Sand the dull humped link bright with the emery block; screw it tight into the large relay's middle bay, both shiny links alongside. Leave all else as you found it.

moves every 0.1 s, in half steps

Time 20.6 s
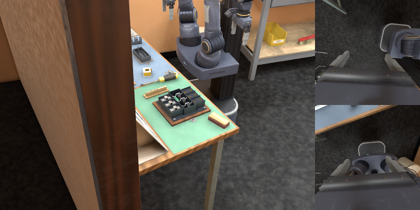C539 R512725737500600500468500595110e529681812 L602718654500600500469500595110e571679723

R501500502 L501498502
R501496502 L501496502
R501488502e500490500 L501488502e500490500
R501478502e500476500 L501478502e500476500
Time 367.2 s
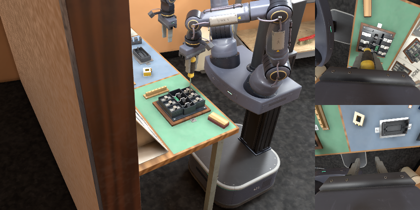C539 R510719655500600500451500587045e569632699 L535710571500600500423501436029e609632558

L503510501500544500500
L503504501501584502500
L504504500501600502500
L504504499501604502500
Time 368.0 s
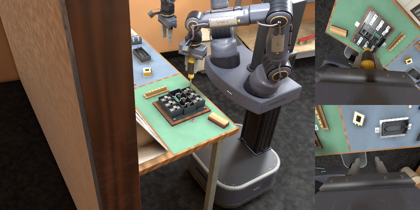C539 R510719656500600500451500587045e569632699 L535711571501600500419500559029e609634553

L504504499501604502500e498510477
L504504499499608503500
L501504497500604500500
L501504497500606500500
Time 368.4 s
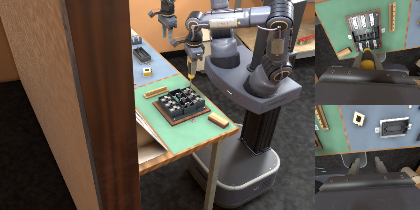C539 R510719655500600500451500587045e569632699 L535711570501600500485500599029e608636549

L501504497499606503500
L502504499499606503500
L502504499499606503500
L499504498501606502500
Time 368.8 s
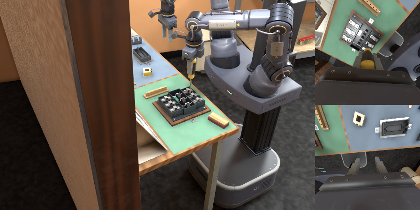C539 R510719655500600500451500587045e569632699 L535711570500600500560500580029e608638545

L499504498501606502500e492516475
L500504500499606503500
L501504502499606503500
L501504502501606502500
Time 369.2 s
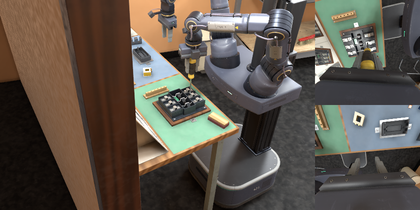C539 R510719655500600500451500587045e569632699 L535711570500600500599500513029e606641541

L500504500501606502500
L503504501501606502500
L503504501501608502500e492522473
L503504501501598502500
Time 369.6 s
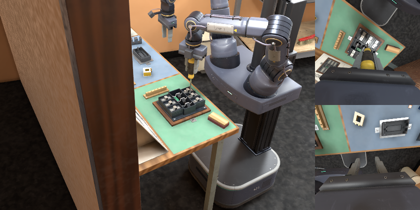C539 R510719655500600500451500587045e569632699 L535711570500600500579500438029e605645536

L503498501502562499500
L503490501500514500500
L503490501500460500500
L502494499500418500500
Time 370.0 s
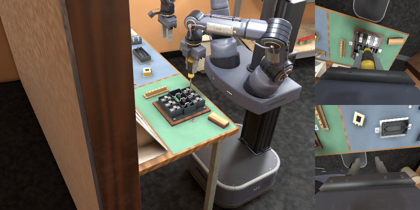C539 R510719655500600500451500587045e569632699 L535710570500600500569500428029e605645535

L502498499500400500500
L502498499501398502500
L504498499500396500500
L504498500500396500500
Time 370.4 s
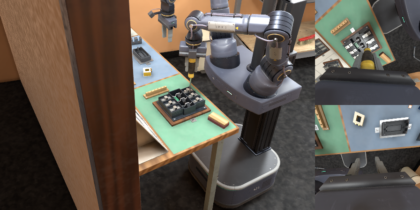C539 R510719655500600500451500587045e569632699 L535710570500600500600500498029e607641540

L503498501498396501500e504490516
L503498501500396500500
L502498499500396500500
L503498501500394500500
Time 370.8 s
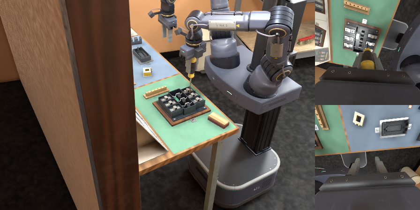C539 R510719655500600500451500587045e569632699 L535710570500600500571500570029e608638544

L504498500500398500500
L504498500500398500500
L503498501500396500500
L501498502500394500500
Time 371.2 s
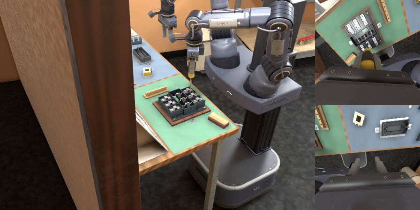C539 R510719655500600500451500587045e569632699 L535710570500600500500500600029e609636548

L501498502500396500500
L503498501500394500500
L503498501500396500500
L503498501500396500500
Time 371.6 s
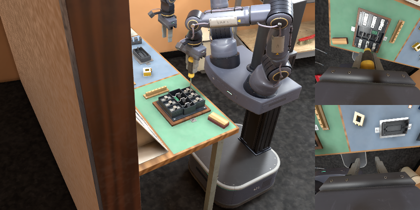C539 R510719655500600500451500587045e569632699 L535710570501600500428500569029e609634552

L501498502499398503500
L501500502499398503500e499496509
L503500501500396500500
L500498500500396500500
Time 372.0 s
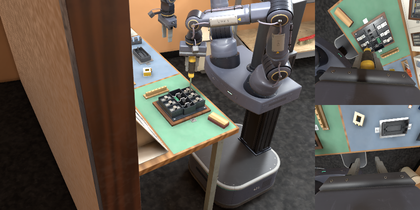C539 R510719655500600500451500587045e569632699 L535710571500600500400500498029e609633555

L500498500500394500500
L500498500500402500500
L503498501500438500500
L503498501
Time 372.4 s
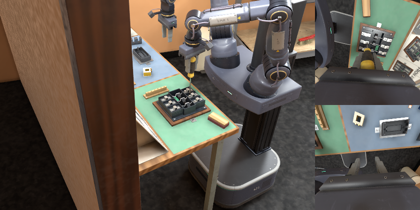C539 R510719656500600500451500587045e569632699 L535710571501600500422501437029e609632558

hold
hold
L502506499
L502512499500506500500
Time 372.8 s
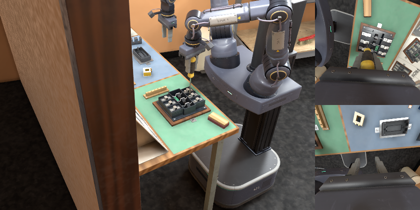C539 R510719655500600500451500587045e569632699 L535710571501600500423501436029e609632558

L502510499500544500500
L502504499501584502500
L504504499501600502500
L504504499501604502500
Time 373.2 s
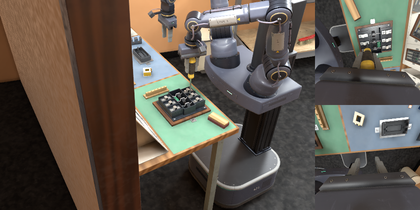C539 R510719655500600500451500587045e569632699 L535711571501600500402501483029e609633556

L504504499499606503500
L504504499498608501500
L504504499498606501500
L503504497500606500500e498510477
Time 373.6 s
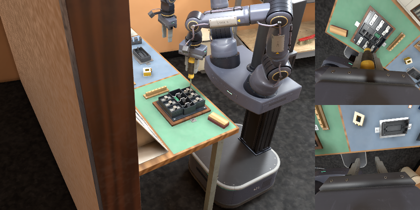C539 R510719656500600500451500587045e569632699 L535711571500600500419500559029e609634553

L503504497500606500500
L501504497498604501500
L502504499499606503500
L501504497499606503500
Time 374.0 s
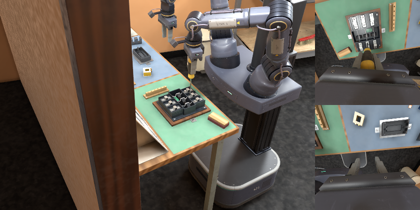C539 R510719656500600500451500587045e569632699 L535711570501600500485500599029e608636549

L501504497499606503500
L501504497499604503500
L501504497499608503500
L499504498499606503500e494514474
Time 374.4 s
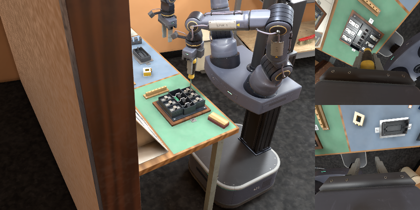C539 R510719655500600500451500587045e569632699 L535711570500600500561500579029e608638545

L500504500499604503500
L500504500501608502500
L500504500501606502500
L500504500501606502500
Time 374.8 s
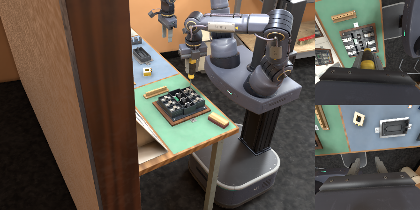C539 R510719655500600500451500587045e568632698 L535711570501600500599499512029e606641540

L501504502501604502500
L501506502501606502500
L501506502501608502500
L503504501501600502500e492524473
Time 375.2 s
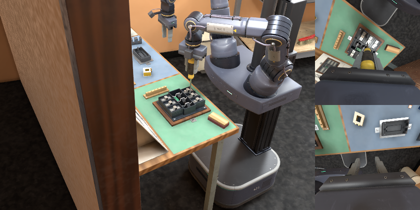C539 R510719655500600500451500587045e569632699 L535711570500600500579499438029e604644536

L503498501501564502500
L503490501501514502500
L503490501500460500500
L503494501500416500500
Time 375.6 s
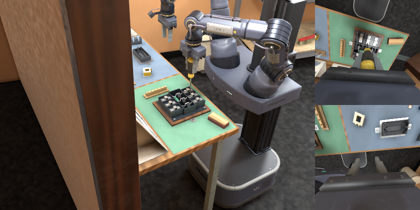C539 R510719655500600500451500587045e569632699 L535710570500600500570500428029e604645535

L502498499501400502500
L502498499501398502500
L504498499500396500500
L504498500499396498500
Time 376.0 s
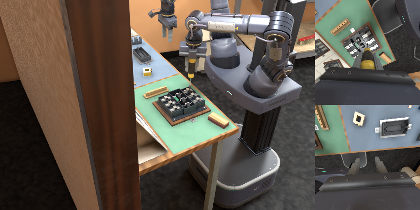C539 R510719655500600500451500587045e569632699 L535710570500600500600500498029e607641540

L503498501500396500500
L503498501500396500500
L504498499500398500500
L502498499500396500500e503492512
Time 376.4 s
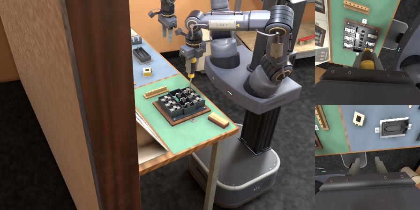C539 R510719655500600500451500587045e569632699 L535710570500600500571500570029e608638545

L503498501500398500500
L503498501500396500500
L503498501500396500500
L503498501500394500500
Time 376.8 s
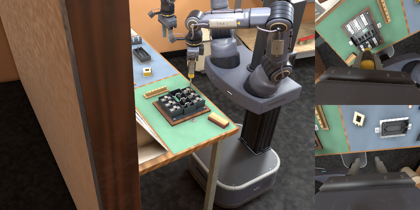C539 R510719655500600500451500587045e569632699 L535710570500600500500500600029e609636548

L503498501500396500500
L503498501500396500500
L501498502500398500500
L501498502500396500500
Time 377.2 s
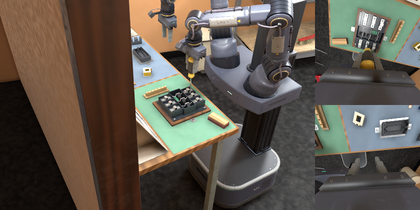C539 R510719655500600500451500587045e569632699 L535710570501600500429500570029e609634552

L501500502498394501500
L501500502498396501500
L503498501501396502500e501498508
L502498499501396502500
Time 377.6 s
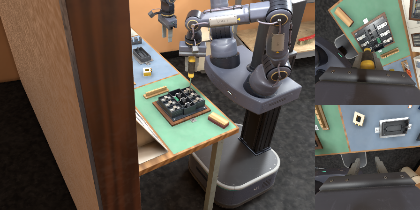C539 R510719656500600500451500587045e569632699 L535710571500600500400500497029e609633555

L502498499500398500500
L500498500500404500500
L500498500500440500500
hold
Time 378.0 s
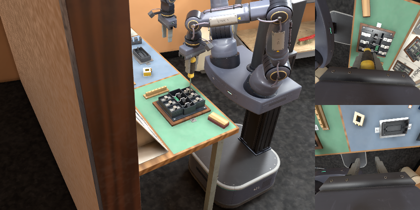C539 R510719656500600500451500587045e569632699 L535710571500600500422501437029e609632558

hold
L503498501498500501500
hold
hold
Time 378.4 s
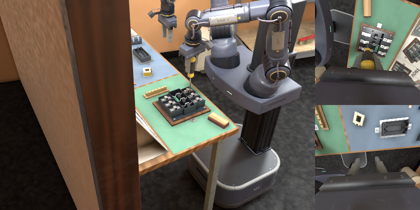C539 R510719655500600500451500587045e569632699 L534710571500600500423500436029e609632558

L504506499
L504512499502506499500
L504510500502544499500
L504504500500584500500
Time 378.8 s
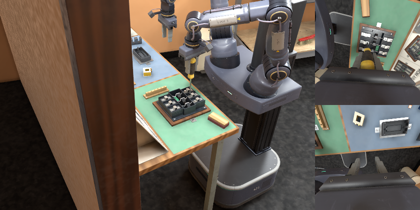C539 R510719656500600500451500587045e569632699 L535711571501600500415501447029e609633557

L504504500500602500500
L504504499500606500500
L504504499500608500500
L504506499500606500500
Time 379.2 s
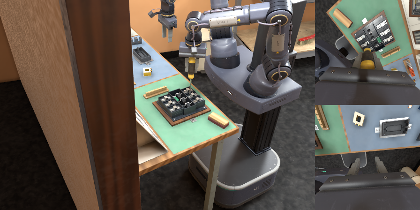C539 R510719656500600500451500587045e569632699 L535711571501600500402501522029e609634554

L504504499498606501500
L504504499498606501500
L503506497500604500500e498510477
L503506497500606500500
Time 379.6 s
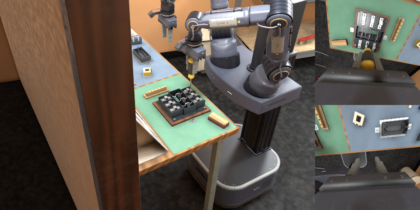C539 R510719656500600500451500587045e569632699 L535711571501600500448500585029e609635550

L503504497501606502500
L501504497499604503500
L502506499498606501500
L499506498498606501500
